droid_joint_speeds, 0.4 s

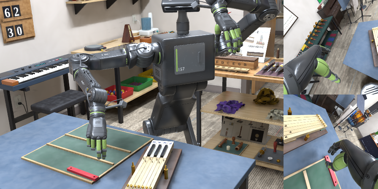R joints 50 90 -64 99 65 -44 32, 445 -537 904, -1 -8 -100, 98 -21 0, 31, tips 15 24 124, 23 70 125, 6 70 126, -10 40 66, -22 39 60. L joints 129 17 -84 95 92 -97 78, 427 -4 1251, 0 0 -100, -100 0 0, 96, tips 15 12 123, 21 -106 124, 4 -106 125, -13 -107 122, -28 -104 102. Torso joints 417. Base. Camera 1712 -742 1556, -91 27 -32, 30 95 -5

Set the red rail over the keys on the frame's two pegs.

[-0.09, 0.01, -0.03, -0.14, -0.38, -0.25, 1.10, 0.68, 0.000, 0.000, 0.000, 0.000, 0.000, 0.000, 0.000, 0.000, 0.000, 0.000, 0.000, 0.000, 0.000, 0.000, 0.000, 0.00, 0.00, 0.00, 0.00, 0.00, 0.00, 0.00, 0.00, 0.000, 0.000, 0.000, 0.000, 0.000, 0.000, 0.000, 0.000, 0.000, 0.000, 0.000, 0.000, 0.000, 0.000, 0.000, 0.000, 0.000, 0.000, 0.000]
